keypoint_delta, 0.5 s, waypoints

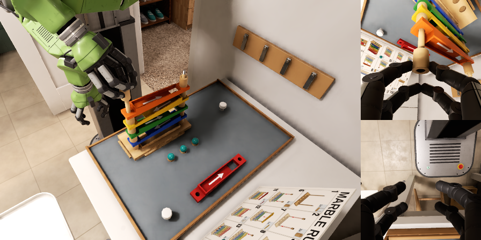R -292 647 557, -5 100 7, 79 0 62, 44, tips 18 -30 146, 18 30 147, -18 30 146, -18 -30 147. L -112 383 429, 62 77 -13, 20 0 98, 19, tips 18 17 147, 18 -18 147, -18 -5 142, -18 7 142. Base. Camera 1446, 4 76 65, 100 -6 0

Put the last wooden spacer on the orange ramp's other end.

R500500501497499496504500502t500500500i500500500m500500500r500500500 L499526500499498486505498514t500487495i500518493m500506497r500494498 B500500500
